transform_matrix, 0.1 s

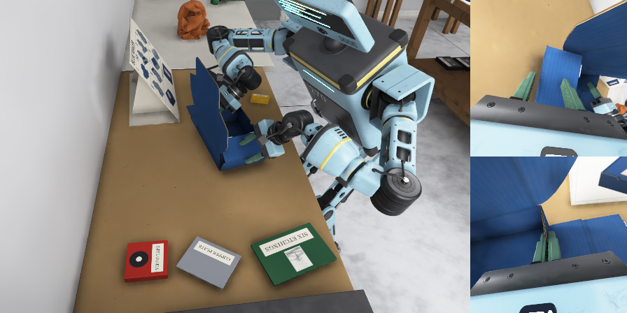R 500 -196 47, 76 -8 -65, -10 -99 0, 3. L 510 93 97, 44 -52 -73, -11 -84 53, 52. Base. Camera 992 829 841, -39 -65 -66, -87 49 3
right matrix: 0.642 -0.102 0.760 0.500 -0.068 -0.995 -0.075 -0.196 0.764 -0.004 -0.646 0.047; gripper: 0.003
left matrix: 0.890 -0.106 0.444 0.510 0.160 -0.839 -0.520 0.093 0.427 0.534 -0.730 0.097; gripper: 0.052
base: 0.000 0.000 0.000

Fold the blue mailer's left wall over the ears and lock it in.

right matrix: 0.643 -0.102 0.759 0.501 -0.068 -0.995 -0.076 -0.197 0.763 -0.002 -0.646 0.039; gripper: 0.004
left matrix: 0.889 -0.101 0.446 0.509 0.154 -0.851 -0.501 0.061 0.430 0.515 -0.742 0.092
